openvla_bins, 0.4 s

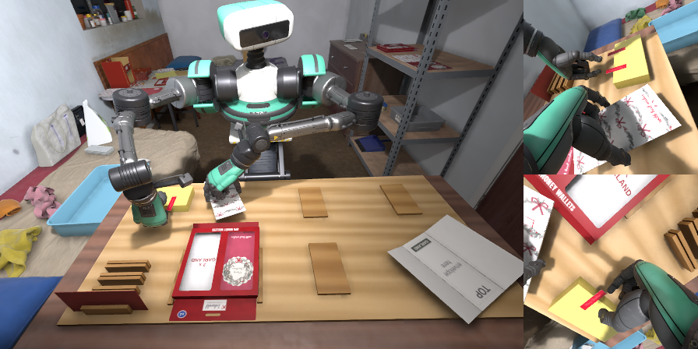R -279 89 681, -18 -8 98, 4 99 9, 16, tips 15 25 124, 16 69 125, 6 43 74, -10 40 66, -21 40 59. L -118 60 721, -2 71 71, 93 -25 28, 58, tips 15 4 125, 15 -94 126, 6 -44 67, -10 -42 59, -22 -41 54. Base. Camera 542, -5 -80 -60

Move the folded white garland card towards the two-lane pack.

128 128 128 128 128 128 43 128 128 128 128 128 128 128 128 128 128 128 128 128 128 128 108 127 147 133 178 167 113 128 128 128 128 128 128 128 128 128 128 128 128 128 128 128 128 128 128
